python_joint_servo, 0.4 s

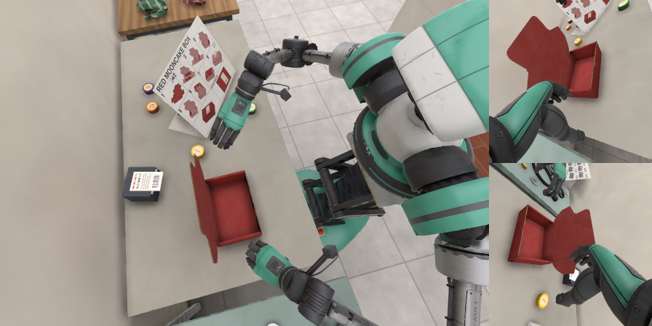R joints 57 53 -31 123 68 -77 -17, 503 -155 1038, 38 -12 -92, 46 89 8, 80, tips 15 -1 124, 21 94 125, 4 94 125, -13 95 122, -28 96 107. L joints 35 67 -23 121 83 -69 -13, 454 221 936, 1 0 -100, -63 78 0, 80, tips 14 0 124, 21 -94 126, 4 -95 126, -12 -95 121, -27 -94 108. Torso joints 230. Base. Camera 506 222 1639, -5 -41 -91, -98 19 -3
right.servo_j([0.989, 0.921, -0.538, 2.148, 1.183, -1.345, -0.301])
right.gripper.move(0.080)
right.move_thumb(0.015, -0.001, 0.124)
right.move_index(0.021, 0.094, 0.125)
right.move_middle(0.004, 0.094, 0.125)
right.move_ring(-0.013, 0.095, 0.122)
right.move_little(-0.028, 0.096, 0.107)
left.servo_j([0.613, 1.168, -0.396, 2.103, 1.447, -1.207, -0.228])
left.gripper.move(0.080)
left.move_thumb(0.014, 0.000, 0.124)
left.move_index(0.021, -0.094, 0.126)
left.move_middle(0.004, -0.095, 0.126)
left.move_ring(-0.012, -0.095, 0.121)
left.move_little(-0.027, -0.094, 0.108)
torso.move(0.230)
base.move(0.000, 0.000, 0.000)

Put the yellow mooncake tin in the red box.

right.servo_j([1.123, 0.785, -0.587, 1.701, 1.138, -1.338, -0.410])
right.move_index(0.022, 0.094, 0.125)
right.move_little(-0.027, 0.094, 0.108)
left.servo_j([0.618, 1.164, -0.400, 2.101, 1.444, -1.210, -0.230])
left.move_thumb(0.015, 0.000, 0.124)
left.move_little(-0.028, -0.096, 0.107)
